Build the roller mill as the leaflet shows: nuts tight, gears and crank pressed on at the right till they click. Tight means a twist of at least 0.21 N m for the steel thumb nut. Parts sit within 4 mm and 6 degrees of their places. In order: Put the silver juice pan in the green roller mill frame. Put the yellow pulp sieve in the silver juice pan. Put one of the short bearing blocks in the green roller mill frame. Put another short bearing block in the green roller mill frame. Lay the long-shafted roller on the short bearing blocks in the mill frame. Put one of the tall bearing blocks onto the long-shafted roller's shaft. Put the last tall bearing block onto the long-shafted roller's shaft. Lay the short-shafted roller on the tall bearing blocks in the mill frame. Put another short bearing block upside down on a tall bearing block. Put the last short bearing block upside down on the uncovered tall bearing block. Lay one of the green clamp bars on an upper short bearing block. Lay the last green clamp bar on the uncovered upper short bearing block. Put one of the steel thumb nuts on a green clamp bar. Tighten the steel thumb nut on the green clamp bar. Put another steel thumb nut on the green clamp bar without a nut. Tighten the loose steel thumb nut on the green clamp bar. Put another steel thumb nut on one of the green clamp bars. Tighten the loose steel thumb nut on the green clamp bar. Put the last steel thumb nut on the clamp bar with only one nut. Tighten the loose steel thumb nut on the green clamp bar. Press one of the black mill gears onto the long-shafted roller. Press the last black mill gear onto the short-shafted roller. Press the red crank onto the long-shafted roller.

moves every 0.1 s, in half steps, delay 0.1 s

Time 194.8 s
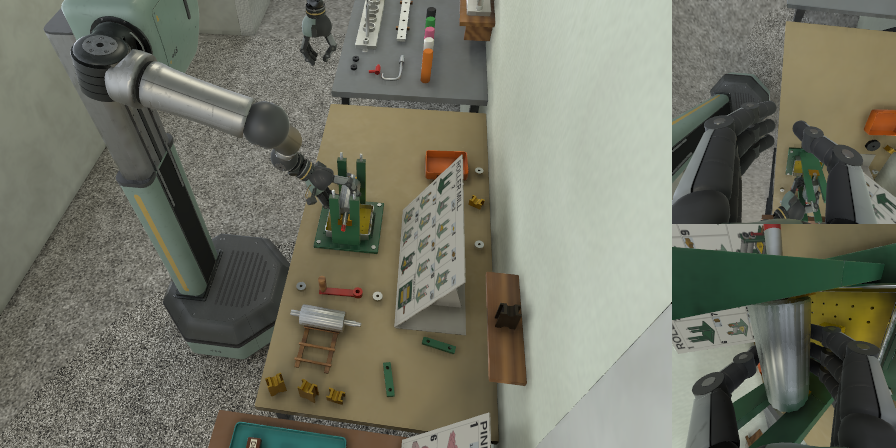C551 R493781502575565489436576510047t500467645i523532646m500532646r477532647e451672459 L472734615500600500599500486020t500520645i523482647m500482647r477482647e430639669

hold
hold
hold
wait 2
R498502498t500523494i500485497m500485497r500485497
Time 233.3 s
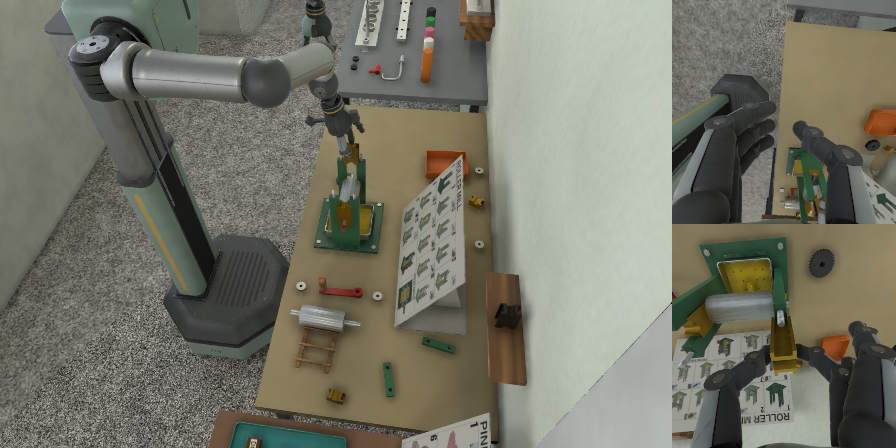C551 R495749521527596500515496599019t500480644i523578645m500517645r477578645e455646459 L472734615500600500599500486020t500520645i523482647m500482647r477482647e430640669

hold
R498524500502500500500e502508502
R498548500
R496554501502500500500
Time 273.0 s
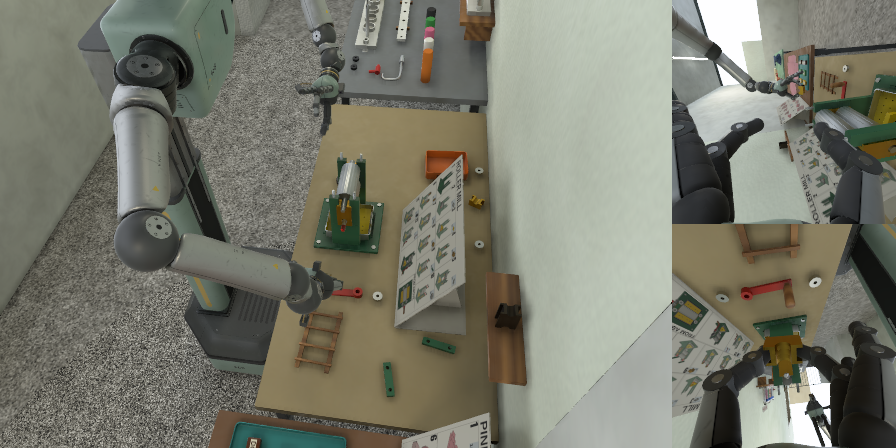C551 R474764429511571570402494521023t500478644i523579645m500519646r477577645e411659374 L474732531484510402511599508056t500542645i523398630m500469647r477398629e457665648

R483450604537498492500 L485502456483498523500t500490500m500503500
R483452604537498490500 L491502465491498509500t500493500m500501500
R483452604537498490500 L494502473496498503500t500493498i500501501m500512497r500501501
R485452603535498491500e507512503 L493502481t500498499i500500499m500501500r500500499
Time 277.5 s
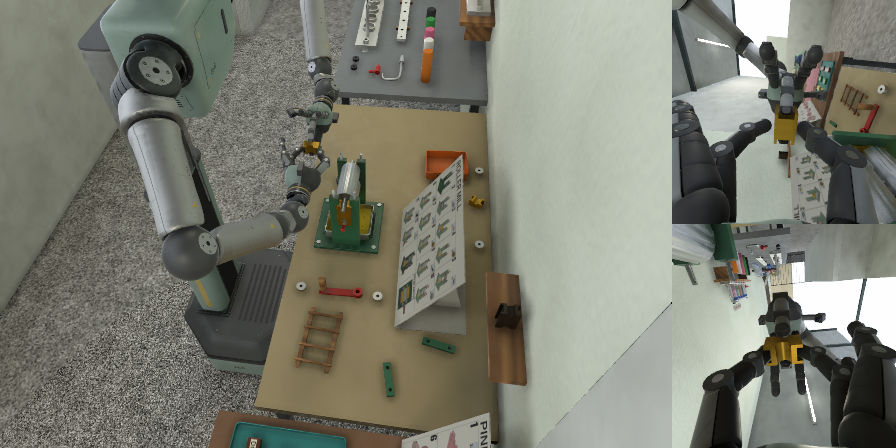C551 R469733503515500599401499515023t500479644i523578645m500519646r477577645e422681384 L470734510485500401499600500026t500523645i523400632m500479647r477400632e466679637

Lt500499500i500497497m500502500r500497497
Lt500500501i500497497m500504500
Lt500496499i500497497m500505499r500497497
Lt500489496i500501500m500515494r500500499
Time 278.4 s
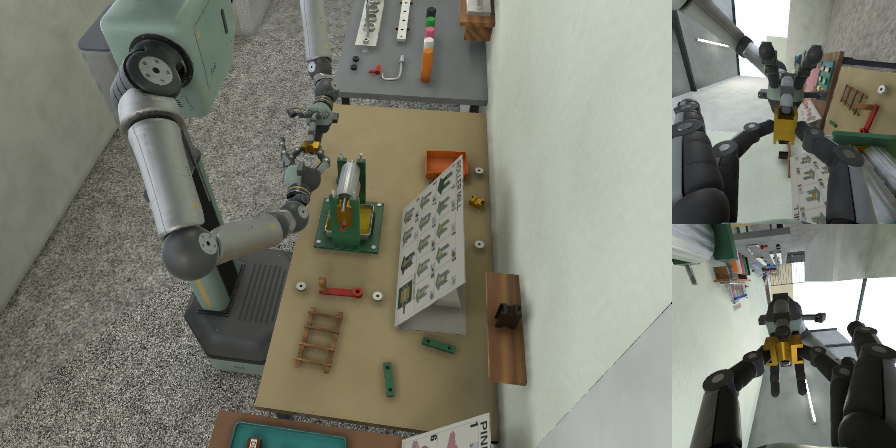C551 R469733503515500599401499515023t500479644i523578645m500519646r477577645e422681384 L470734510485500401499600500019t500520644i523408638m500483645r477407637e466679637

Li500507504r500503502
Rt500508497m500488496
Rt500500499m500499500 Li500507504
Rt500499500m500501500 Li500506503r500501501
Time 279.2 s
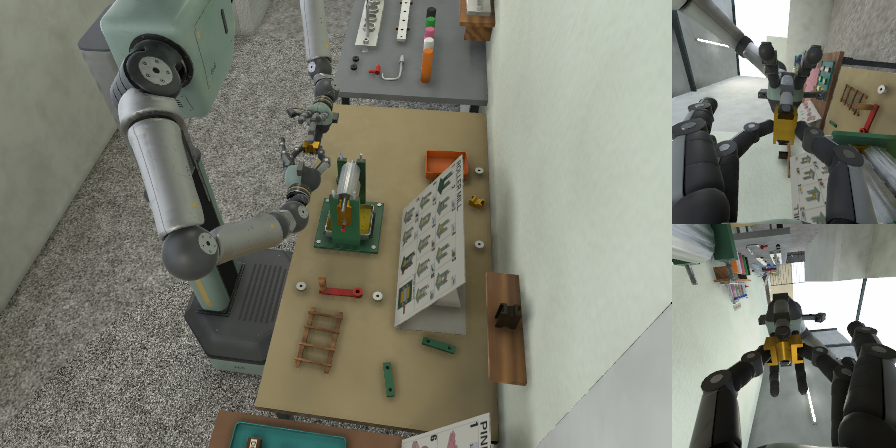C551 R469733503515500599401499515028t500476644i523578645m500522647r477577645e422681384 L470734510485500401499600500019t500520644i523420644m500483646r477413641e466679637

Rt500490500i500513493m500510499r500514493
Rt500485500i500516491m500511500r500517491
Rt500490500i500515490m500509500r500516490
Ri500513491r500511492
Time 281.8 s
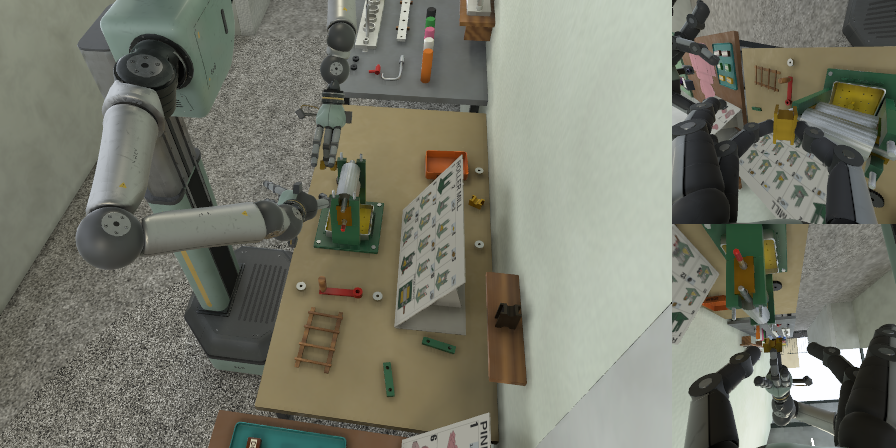C551 R468733458512564576401499516054t500463645i523600631m500535646r477602629e398653372 L483737495492585447515553583019t500520644i523422645m500483646r477413641e496649602

R504500406443498509500e508480501 L519508451563500489500
R506500402439498509500e530478499 L517512453559500489500
R507500402439498509500 L512518462551500490500
R507500412445500508500 L508520474538500494500
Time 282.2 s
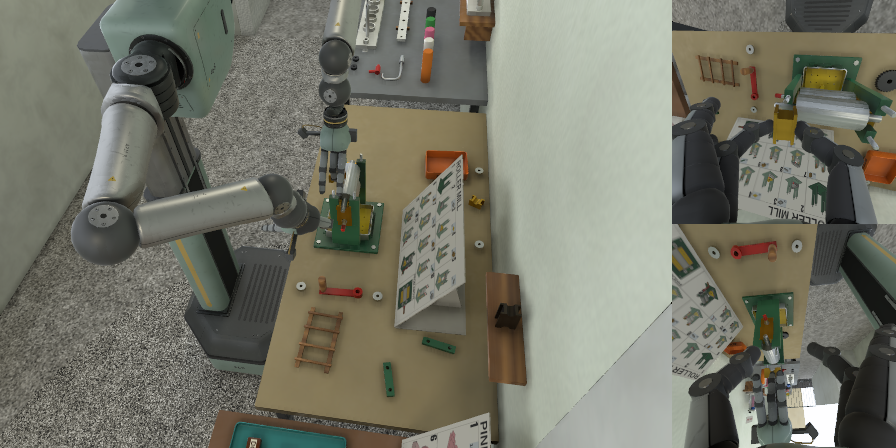C551 R469734435506591542401500515054t500463645i523600631m500535646r477602629e402649372 L487739486500599488518512598019t500520644i523422645m500483646r477413641e498638560

R506500430455500507500 L504520485524500496500
R504500447462498506500 L501518496
R504502459468498505500 L498518502
R503502467476500504500 L498518502500500500500
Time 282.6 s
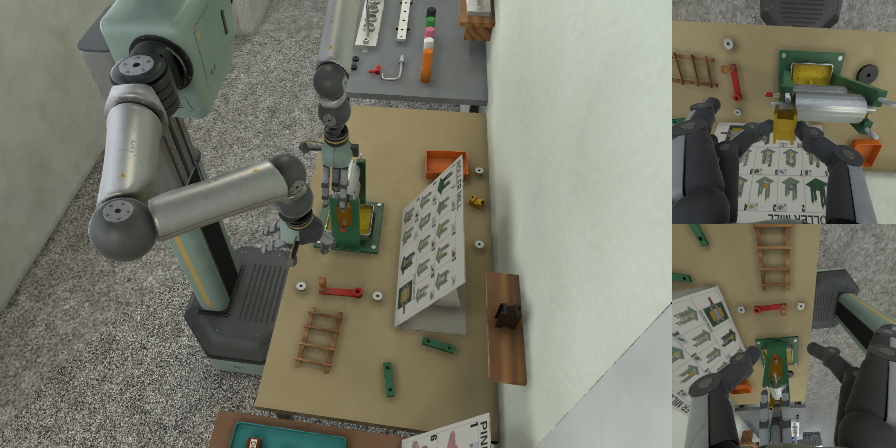C551 R470734421502599515401500515054t500463645i523600631m500535646r477602629e409648373 L488743484501600499518501598019t500520644i523422645m500483646r477413641e496639550

R502502473482500503500 L498514502
R499502480486500502500
R500502484488500500500
R500502488488500502500 L496500503
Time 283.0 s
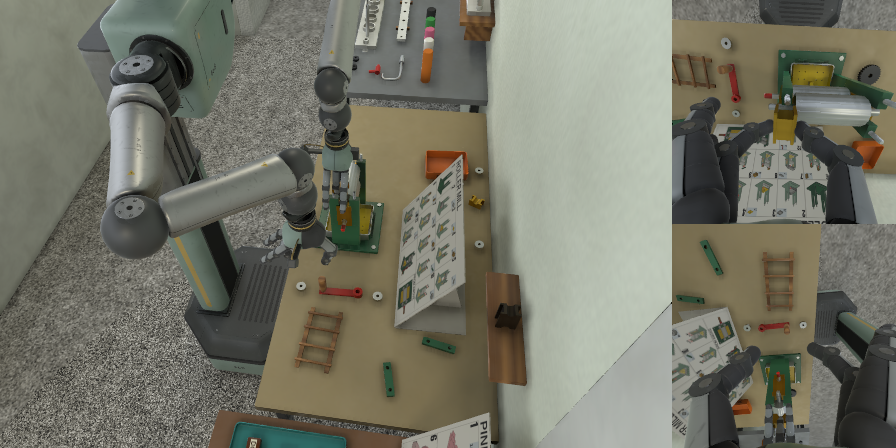C551 R470734415501600504401500515054t500463645i523600631m500535646r477602629e412648373 L488745484501600499518501598019t500520644i523422645m500483646r477413641e496640549

R499502492490500501500e514490502
R497500496
hold
hold
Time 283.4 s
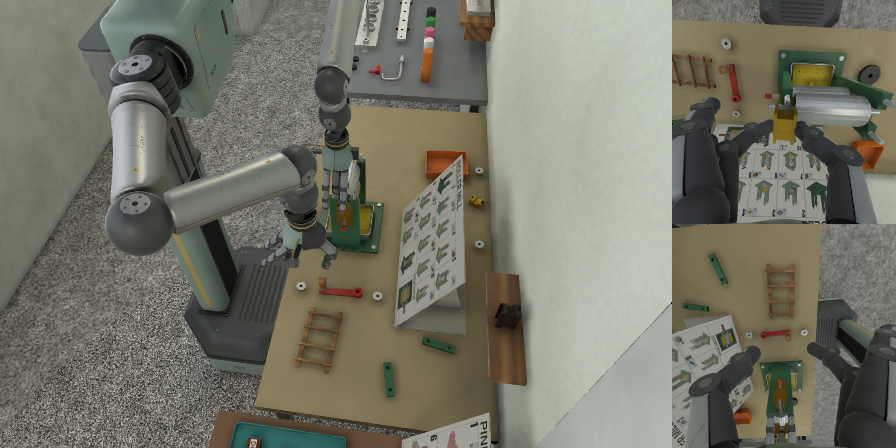C551 R470734414500600500401500515054t500463645i523600631m500535646r477602629e413646374 L488745484501600499518501598019t500520644i523422645m500483646r477413641e496640549

R498502502
L501504504
L509514505498496500500
L513524504496494499500
L509530505
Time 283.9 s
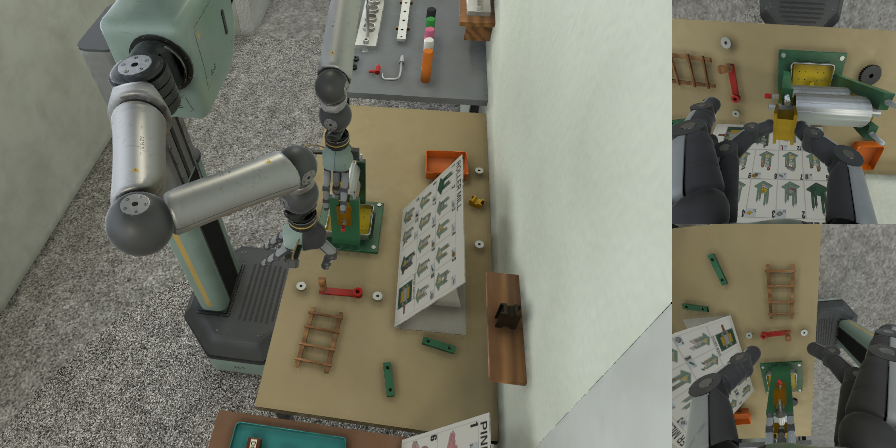C551 R470734414500600500401500515054t500463645i523600631m500535646r477602629e414646374 L489747484501600498516502599019t500520644i523422645m500483646r477413641e496642550

L501528504498498500500
L496516503
hold
hold
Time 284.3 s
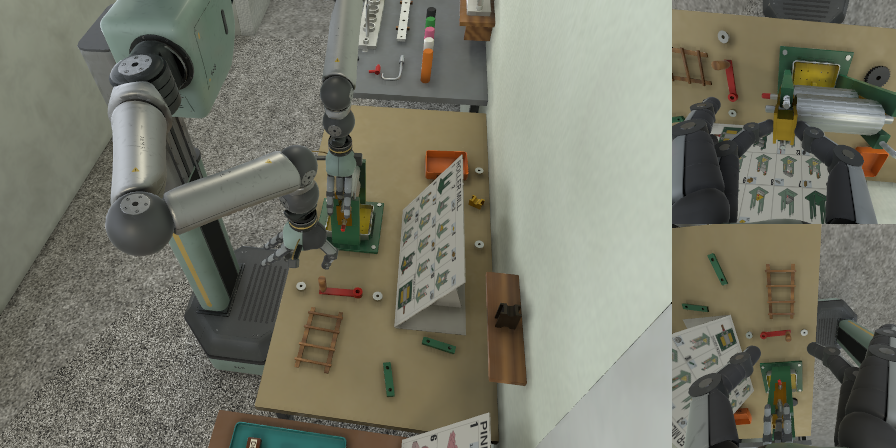C551 R470734414500600500401500515054t500463645i523600631m500535646r477602629e414646374 L490752484501600497515503599019t500520644i523422645m500483646r477413641e496645550

L498500502
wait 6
L498502502
L500504500502500500500
L500504500
L498506502
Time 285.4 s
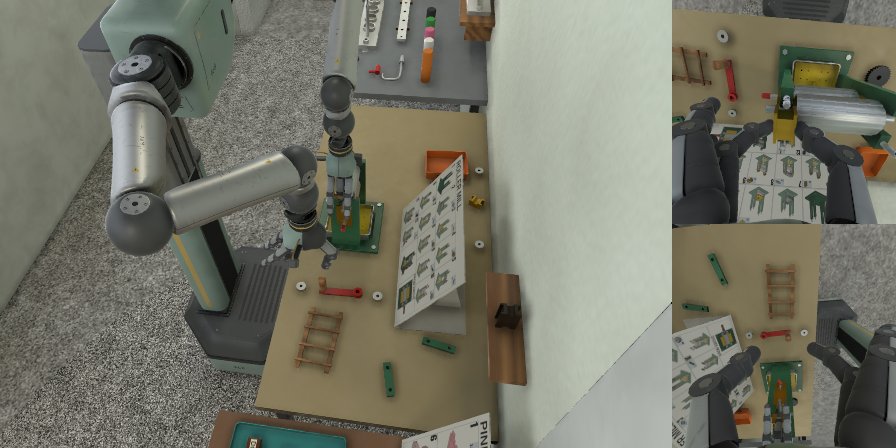C551 R470734414500600500401500515054t500463645i523600631m500535646r477602629e414646374 L490752484501600498515502599019t500520644i523422645m500483646r477413641e496646549

L499508504
L499510504
L498512502
hold
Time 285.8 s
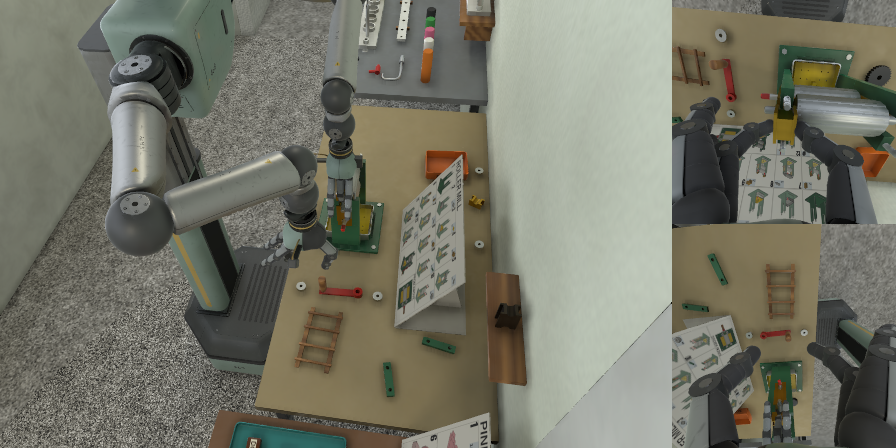C551 R470734414500600500401500515054t500463645i523600631m500535646r477602629e414646374 L490754484501600498514502599019t500520644i523422645m500483646r477413641e496647549

hold
hold
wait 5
Lt500491497m500515494
Lt500498499m500503499r500499500
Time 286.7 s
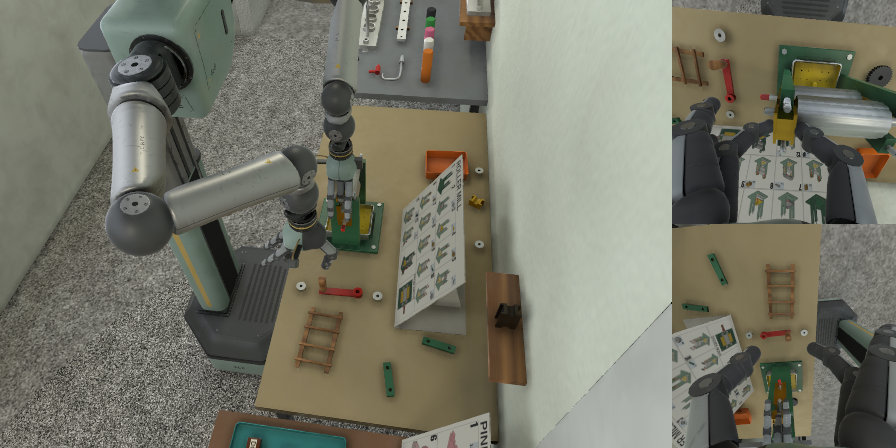C551 R470734414500600500401500515054t500463645i523600631m500535646r477602629e414646374 L490754484501600498515502599020t500520644i523422645m500483646r477413641e496647549

Lt500501500m500499500
hold
Lt500501500
Lt500502500m500500499r500501501
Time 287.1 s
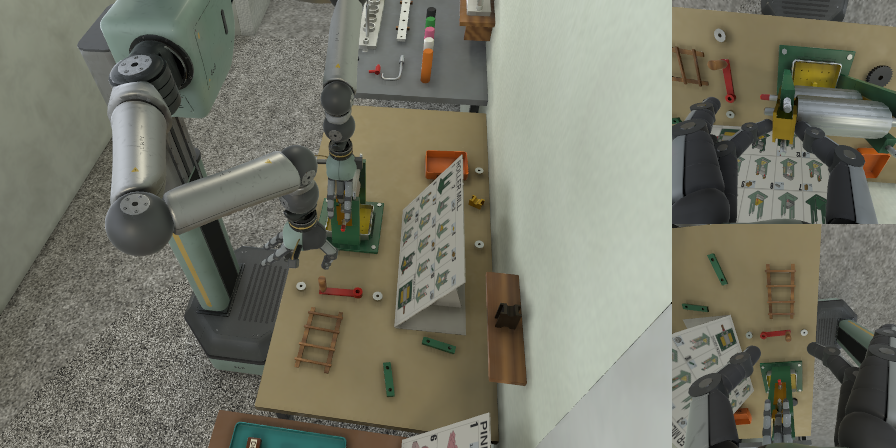C551 R470734414500600500401500515054t500463645i523600631m500535646r477602629e414646374 L490754484501600498515502599023t500521644i523422645m500481646r477413641e496647549

Lt500505500m500497500r500500501
Lt500505500r500501501
Lt500505500
hold
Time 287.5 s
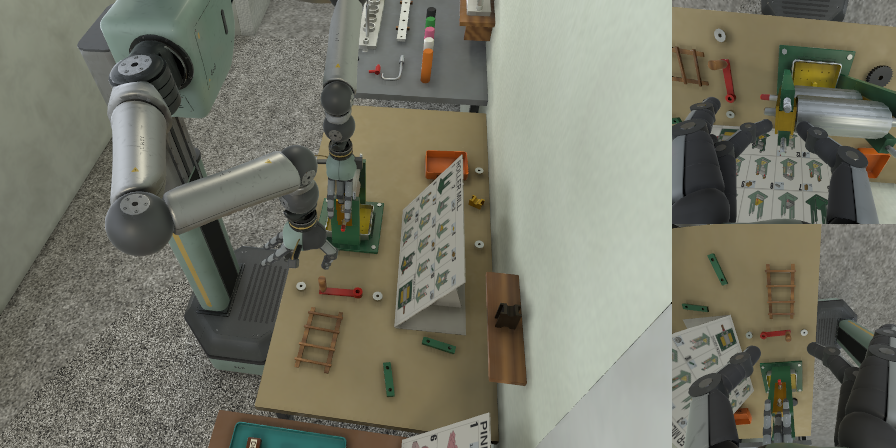C551 R470734414500600500401500515054t500463645i523600631m500535646r477602629e414646374 L490754484501600498515502599029t500525644i523422645m500478646r477413641e496647549

hold
hold
L498478502t500502500i500497499m500498500r500498499
L501454506t500504500i500487493m500496500r500493495
L518438524500506498500t500502500i500486492m500496500r500488491
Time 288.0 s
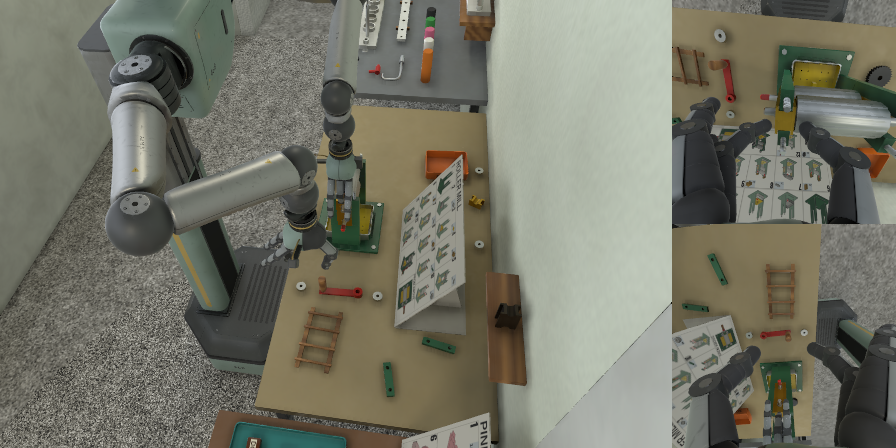C551 R470734414500600500401500515054t500463645i523600631m500535646r477602629e414646374 L490751484501600498515502599033t500527644i523421644m500477646r477413641e496644550

L537434543497512496500i500486492
L556442562497514496500i500488492r500493495
L568452575499516496500t500500501i500490492m500499501r500496497
L572462578499516496500r500496497e503460576
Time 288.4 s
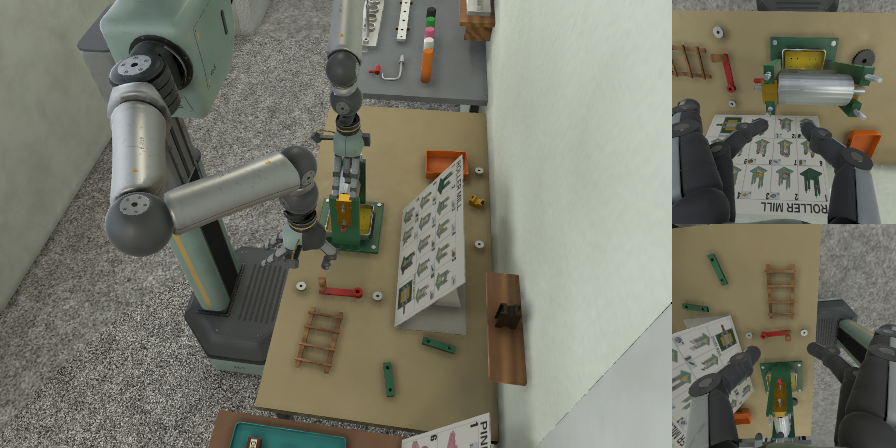C551 R470734414500600500401500515054t500463645i523600631m500535646r477602629e414646374 L500738494504600496523503597038t500529644i523402634m500474646r477404635e499634565

L573468580499516496500m500499500r500495496e499464573
L575474580499516496500i500498498e495470574
L575480582499516496500r500496497e492478570
L577486583499516494500e491484564
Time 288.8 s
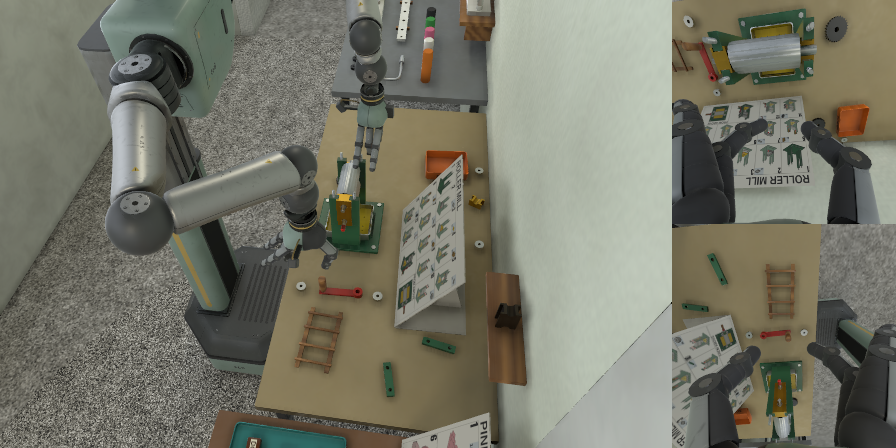C551 R470734414500600500401500515054t500463645i523600631m500535646r477602629e414647374 L517731511506600495535503593039t500529645i523403634m500473646r477399631e498627582

L575494582499516494500
L572500578499516496500
L570504574499514496500r500498498
L558506562499512496500
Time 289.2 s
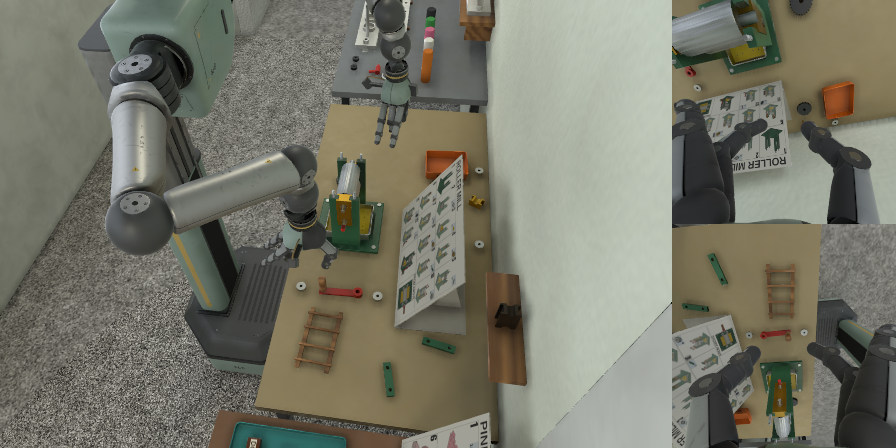C551 R470734414500600500401500515054t500463645i523600631m500535646r477602629e414646374 L533730529508599493547502588039t500529645i523404635m500473646r477399631e496627594

L548506553501510496500
L539504543499508496500
L529504534499506496500
L522504527500506498500e498496502
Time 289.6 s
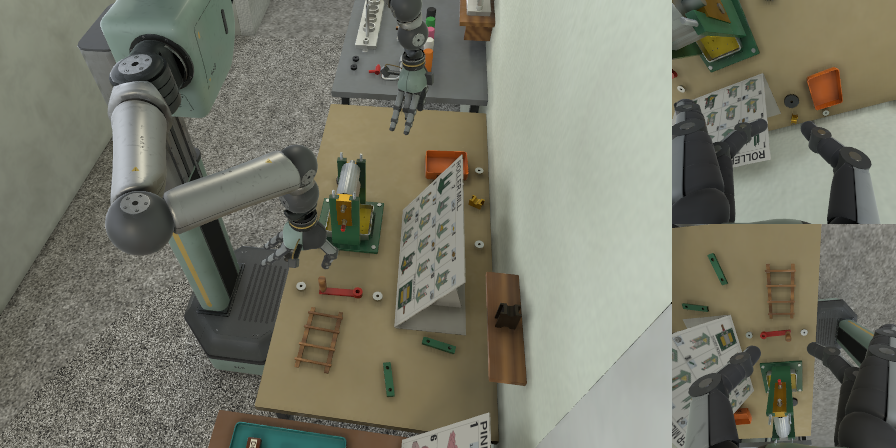C551 R470734414500600500401500515054t500463645i523600631m500535646r477602629e414646374 L544731540510599492553501585039t500529645i523404635m500473646r477399631e495628598

L517504522500504498500
L515502516
L510504515502502498500
L508504513
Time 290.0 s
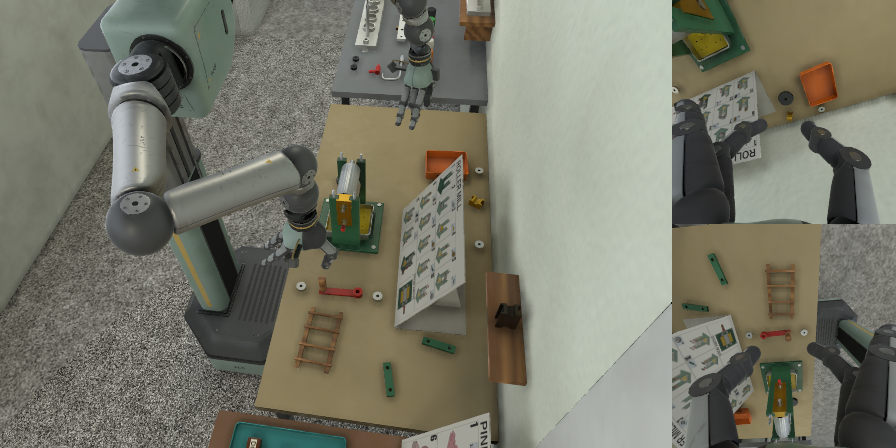C551 R470734414500600500401500515054t500463645i523600631m500535646r477602629e414647374 L548731544511599492555500583039t500529645i523404635m500473646r477399631e495627599

L508502511500502500500
L503502508
hold
hold
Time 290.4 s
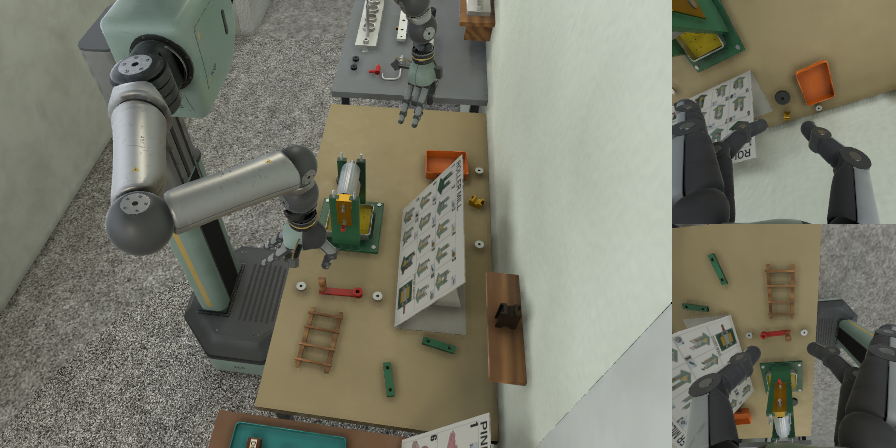C551 R470734414500600500401500515054t500463645i523600631m500535646r477602629e414647374 L549732546511599492556500583039t500529645i523404635m500473646r477399631e495627599

L498500500
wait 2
B502499500
B510497500
B520494500
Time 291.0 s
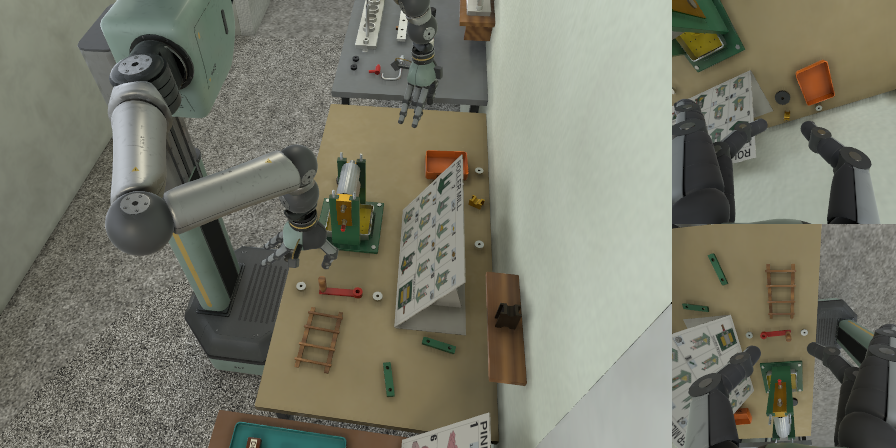C551 R471734413500600500401500515054t500463645i523600631m500535646r477602629e415647373 L550731545511599492556500583039t500529645i523404635m500473646r477399631e496627598

B530490500
B538488499
B544486499
B547485500
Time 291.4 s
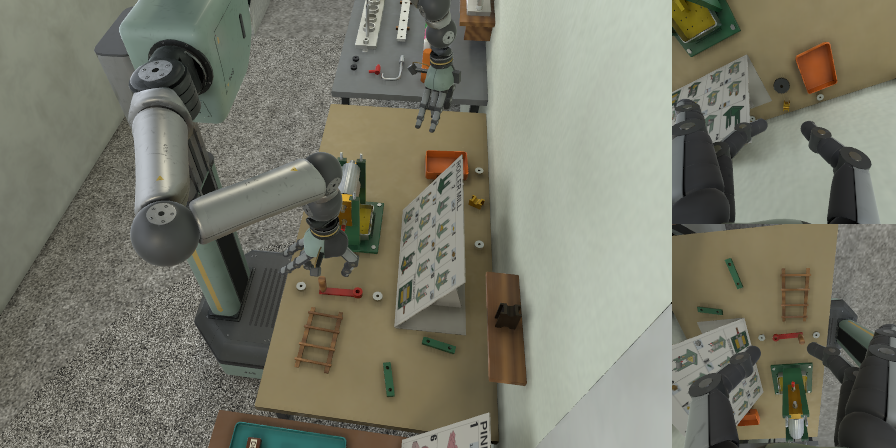C551 R487734406500600500401500516054t500463645i523600631m500535646r477602629e430647366 L566732537511599492556500583039t500529645i523404635m500473646r477399631e511627591

B548485500
B545486499
B539487499
B533489500
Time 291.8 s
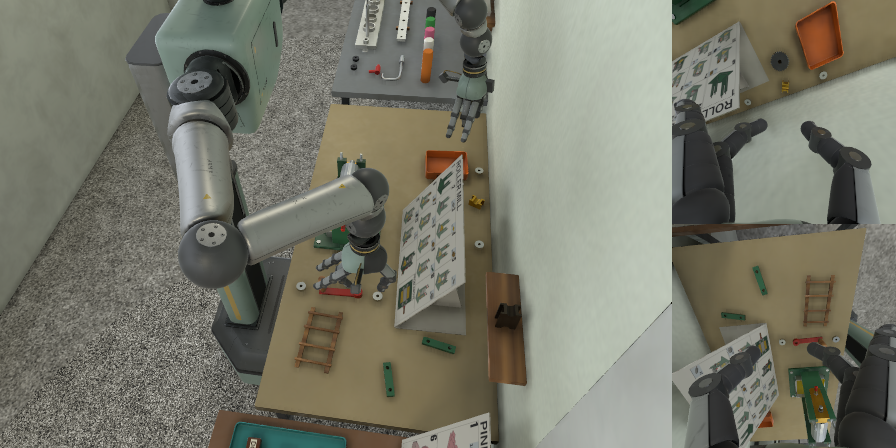C551 R505735396500600500401500516054t500463645i523600631m500535646r477602629e448647357 L585732528511599492556500583039t500529645i523404635m500473646r477399631e530627582

B524492500
B514496500
hold
hold
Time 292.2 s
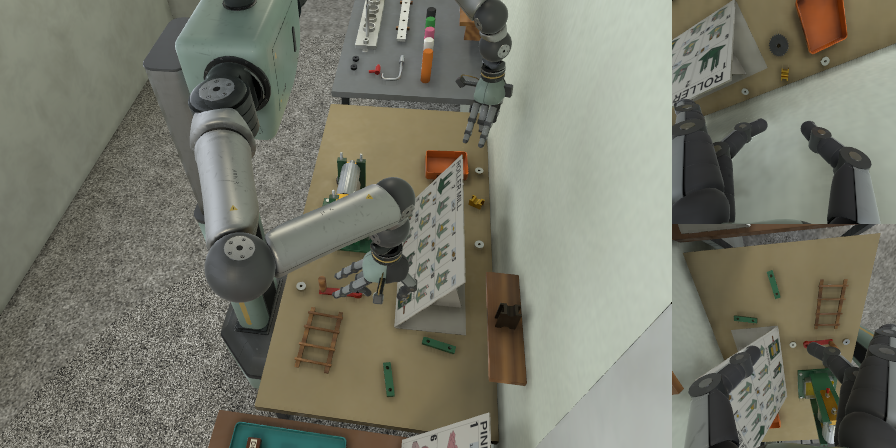C551 R512734393500600500401500516054t500463645i523600631m500535646r477602629e454647353 L591732524511599493556500583039t500529645i523404635m500473646r477399631e536627579

hold
hold
hold
hold
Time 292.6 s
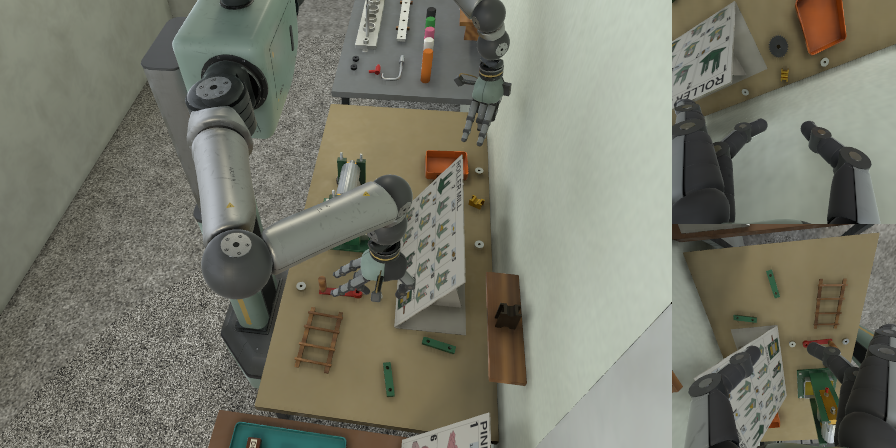C551 R511734393500600500401500516054t500463645i523600631m500535646r477602629e454647354 L590732525511599492556500583039t500529645i523404635m500473646r477399631e536627579

hold
hold
L500500524e495508521
L504502550e492520540
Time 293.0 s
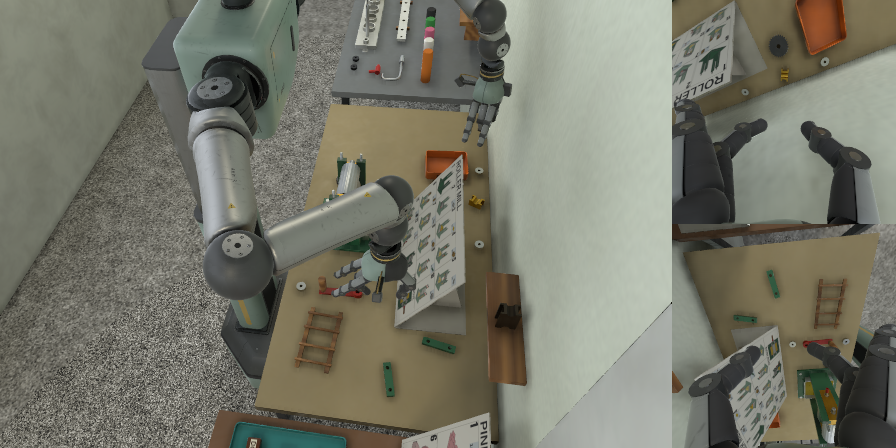C551 R511734393500600500401500516054t500463645i523600631m500535646r477602629e454647353 L591731526511599492557500582039t500529645i523404635m500473646r477399631e536628580

L507520570e489522546
L508544576
L502576554
L499602522
